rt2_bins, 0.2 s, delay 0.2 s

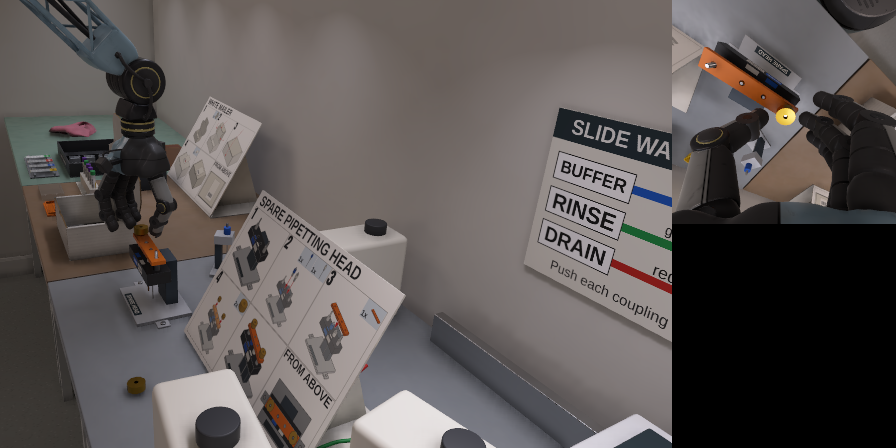R 696 38 157, 0 0 -100, -67 74 0, 41, tips 0 -33 176, 30 46 178, 0 31 178, -30 46 178. Camera 636 -1048 592, 38 85 -37, 92 -37 8

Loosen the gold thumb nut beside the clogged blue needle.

0 128 128 128 127 128 55 187 128 128 128 128 128 128 128 128 128 128 128 128
